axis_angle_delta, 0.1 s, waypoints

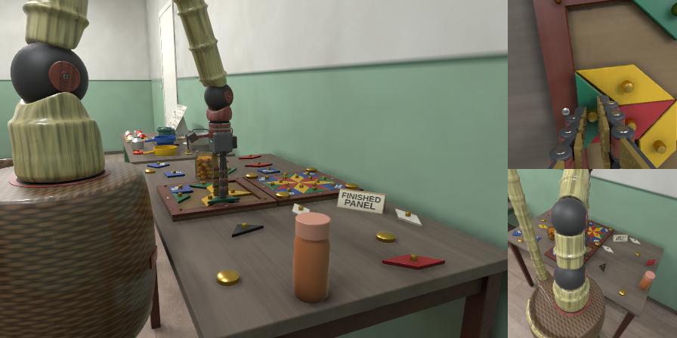R 339 325 59, 1 0 -100, -25 97 -1, 12. Base. Camera 373 -723 371, 6 97 -23, 100 -6 0

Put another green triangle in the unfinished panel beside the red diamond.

position: 0.0 0.0 0.0; gripper: 0.0
base: 0.0 -0.1 0.0
